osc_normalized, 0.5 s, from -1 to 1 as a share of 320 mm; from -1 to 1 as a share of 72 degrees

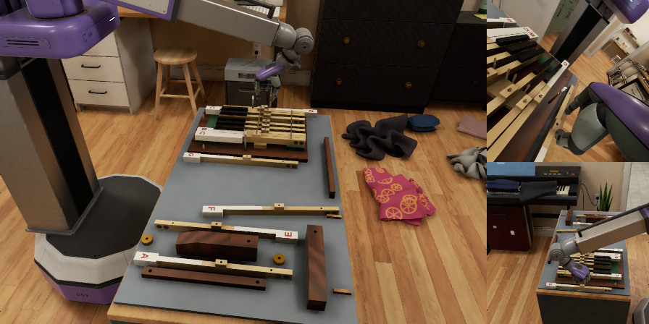R 639 157 72, 0 0 -100, -100 0 0, 14, tips 15 24 122, 15 71 123, 6 36 86, -9 32 78, -19 32 70. Base. Camera 697 -987 663, -9 79 -61, 99 12 0

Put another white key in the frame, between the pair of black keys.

[-0.002, -0.003, -0.068, 0.000, 0.000, 0.000, 0.70, 0.000, 0.000, 0.000, 0.000, 0.000, 0.000, 0.000, 0.000, 0.000, 0.000, 0.000, 0.000, 0.000, 0.000, 0.000, 0.000, 0.000, 0.000]
